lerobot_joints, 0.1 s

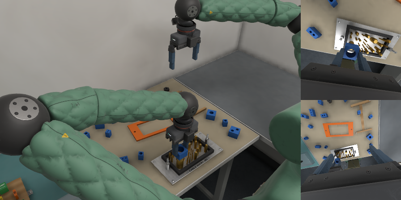R joints 126 40 -94 109 -58 98 -110, 633 -109 1142, 0 0 -100, 0 -100 0, 110. L joints 134 35 -116 140 115 -66 92, 446 58 914, 1 0 -100, -1 -100 0, 40. Torso joints 458. Camera -22 534 1653, 64 -47 -61, -60 -80 -1
{"right_j1.pos": 125.8, "right_j2.pos": 39.6, "right_j3.pos": -94.4, "right_j4.pos": 108.8, "right_j5.pos": -58.2, "right_j6.pos": 98.5, "right_j7.pos": -109.5, "right_grip.pos": 100, "left_j1.pos": 133.6, "left_j2.pos": 34.6, "left_j3.pos": -115.6, "left_j4.pos": 140.2, "left_j5.pos": 114.6, "left_j6.pos": -65.9, "left_j7.pos": 92.0, "left_grip.pos": 37, "t1.pos": 458.0}

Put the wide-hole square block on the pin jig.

{"right_j1.pos": 125.8, "right_j2.pos": 39.6, "right_j3.pos": -94.4, "right_j4.pos": 108.8, "right_j5.pos": -58.2, "right_j6.pos": 98.5, "right_j7.pos": -109.5, "right_grip.pos": 100, "left_j1.pos": 132.9, "left_j2.pos": 34.1, "left_j3.pos": -115.7, "left_j4.pos": 140.6, "left_j5.pos": 113.8, "left_j6.pos": -65.1, "left_j7.pos": 92.9, "left_grip.pos": 28, "t1.pos": 458.0}
